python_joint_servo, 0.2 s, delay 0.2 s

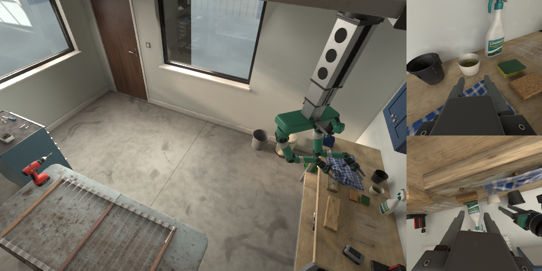R joints -67 25 72 -38 -42 -119, 321 304 996, 69 58 -43, -51 81 28, 46. L joints 54 11 92 35 -50 -40, 389 554 986, 81 36 -46, 41 -91 0, 46. Torso joints 372. Base. Camera 945 -1251 2569, -67 25 -70, 32 95 3
right.servo_j([-1.172, 0.428, 1.262, -0.670, -0.729, -2.076])
right.gripper.move(0.046)
left.servo_j([0.946, 0.199, 1.604, 0.616, -0.877, -0.692])
left.gripper.move(0.046)
torso.move(0.372)
base.move(0.000, 0.000, 0.000)

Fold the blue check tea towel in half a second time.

right.servo_j([-1.105, 0.505, 1.158, -0.356, -0.779, -1.757])
left.servo_j([0.925, 0.266, 1.479, 0.620, -0.884, -0.737])
